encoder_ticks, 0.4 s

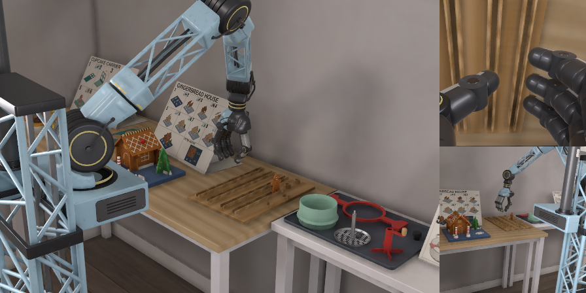R joints 16 48 42 102 -35 44 -59, 709 193 141, -2 11 -99, -19 98 11, 28, tips 0 -27 176, 30 24 178, 0 24 178, -30 24 178. Torso joints 576. Camera -539 -1314 908, 58 73 -35, 79 -62 1
2228,2594,2522,3205,1649,2543,1374,28,0,-27,176,30,24,178,0,24,178,-30,24,178,576

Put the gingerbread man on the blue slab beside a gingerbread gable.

2276,2638,2504,3117,1650,2587,1297,27,0,-26,176,30,24,178,0,24,178,-30,24,178,576
